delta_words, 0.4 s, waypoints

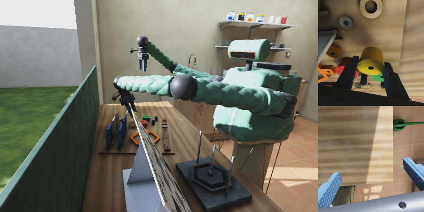R -125 169 1403, 0 100 0, -38 0 92, 110. L -154 413 1063, 40 91 -14, 33 0 94, 43. Camera 1344, 1 32 95, 100 -3 0

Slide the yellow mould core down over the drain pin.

R left 1 L right 31 up 71 near 49 ccw 4 close 10
